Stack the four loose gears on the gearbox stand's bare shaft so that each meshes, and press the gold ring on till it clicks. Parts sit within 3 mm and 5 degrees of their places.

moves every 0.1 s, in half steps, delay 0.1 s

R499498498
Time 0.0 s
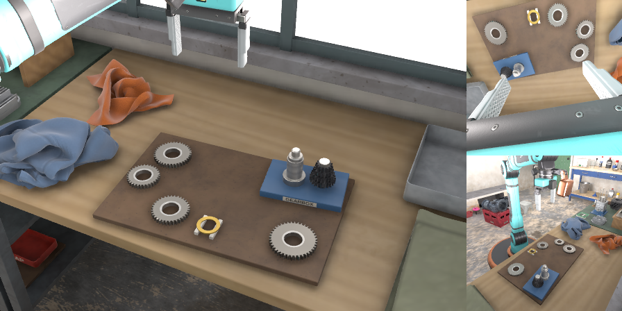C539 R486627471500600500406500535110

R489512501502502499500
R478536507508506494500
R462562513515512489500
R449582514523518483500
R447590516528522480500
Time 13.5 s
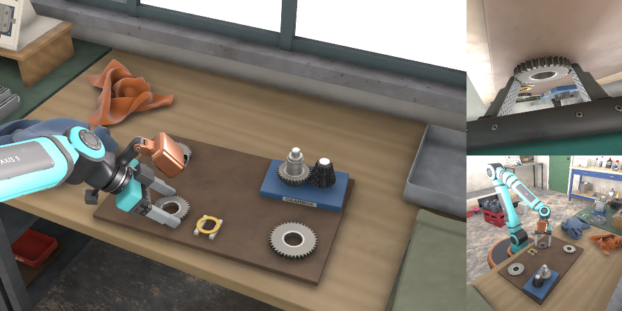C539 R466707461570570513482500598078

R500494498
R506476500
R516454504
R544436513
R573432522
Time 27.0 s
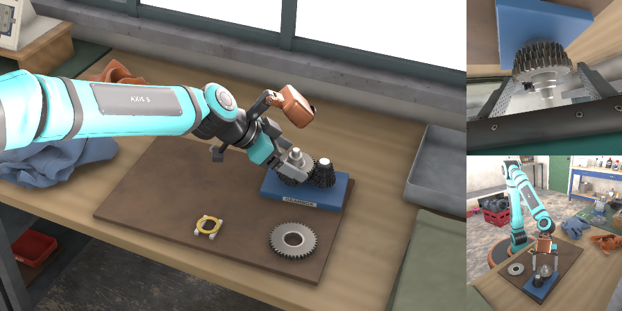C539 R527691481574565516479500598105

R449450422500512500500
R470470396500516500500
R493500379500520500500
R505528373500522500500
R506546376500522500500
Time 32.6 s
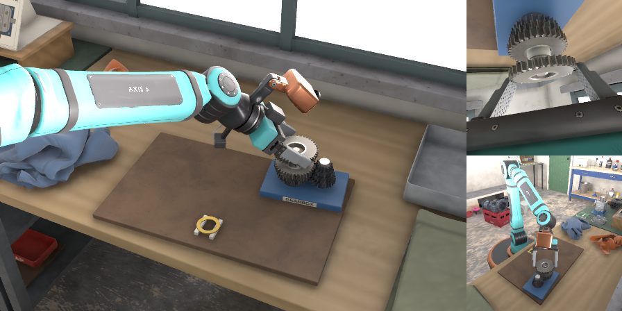C539 R530686482574566516479500598091

R496524499
R496520499
R496516499
R498514501
hold
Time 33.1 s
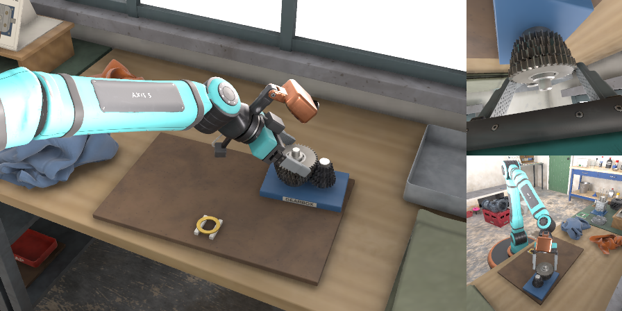C539 R530691481574565516479500598091

hold
hold
R498500501500498500510
hold
hold
hold
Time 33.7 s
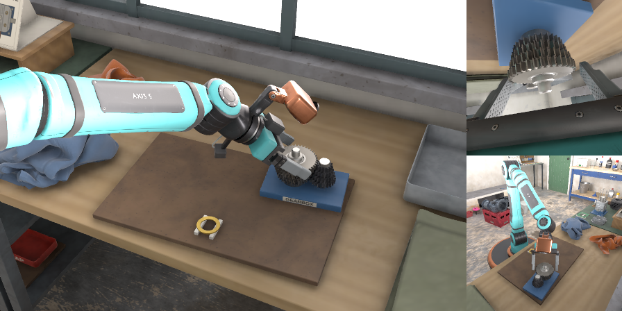C539 R530691482574566516478500598101

R489488495
R473470491
R450462479500496500500
R425468461500488502500
R409490442499478504500
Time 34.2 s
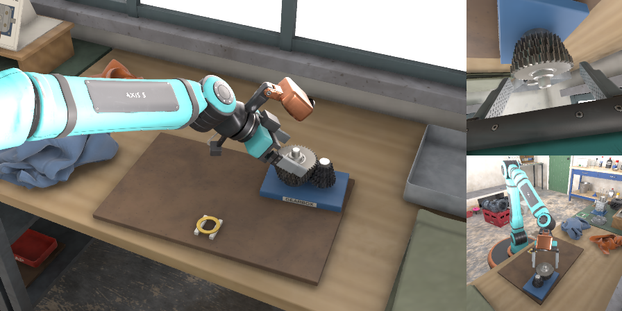C539 R525687480574566517477500597101

R404510431498470508500
R403522426496466507465
R403524426496462509500
R401520424496462507500
R402516422496462509500
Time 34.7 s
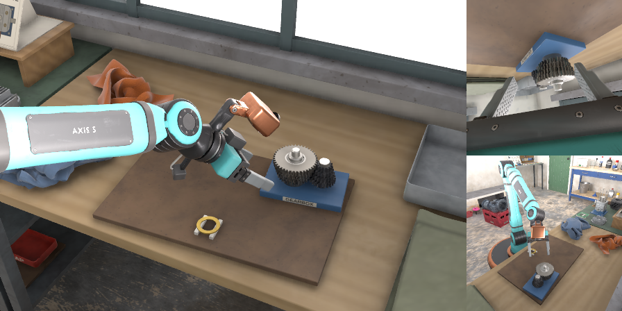C539 R505690466565570531456501590067

R402514422496464507500
R405514427496466507500
R418520439497472505500
R443530457499480506500
R469532476499488504500
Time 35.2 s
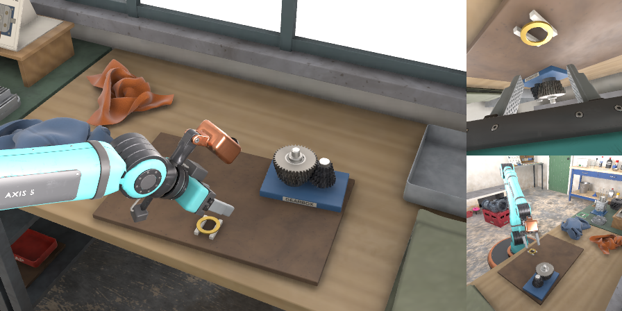C539 R485694450552573544435501576066

hold
R497508497
hold
hold
R505514503
R510528509500500500492
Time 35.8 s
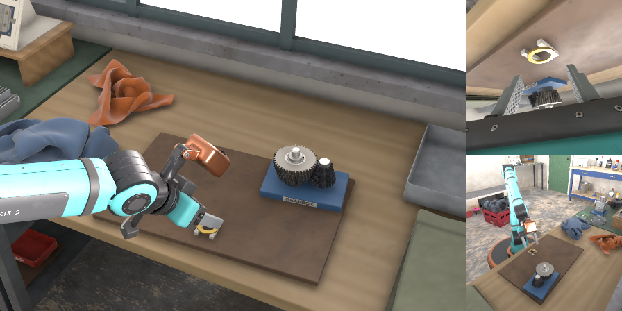C539 R483697449550574546433500574066

R514538512
R510534509
R507524506
R502516500
R502508500
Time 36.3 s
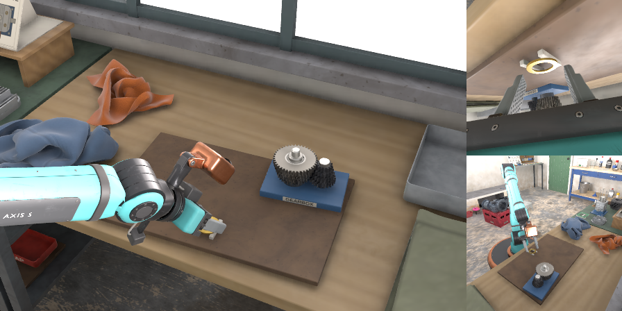C539 R485704451550574545433500574058

hold
hold
hold
R499498498500500500476
hold
hold
